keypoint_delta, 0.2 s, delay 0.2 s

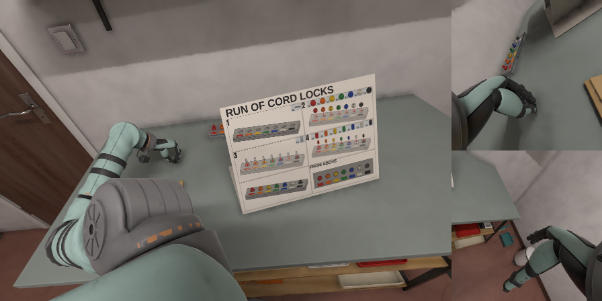R 408 239 -81, -1 100 -1, 89 1 46, 81, tips 13 -10 103, 18 89 104, 3 90 105. L -256 494 504, 0 100 0, -73 0 -68, 2, tips 13 -32 105, 21 -46 106, 6 -47 105. Base. Head 62 39. Camera 517, -9 68 73, 99 13 0

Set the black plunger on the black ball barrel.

R500500500t500500500i500500500 L526459513503500503497500496t501498499i500501500m500501500 B500500500 E500500
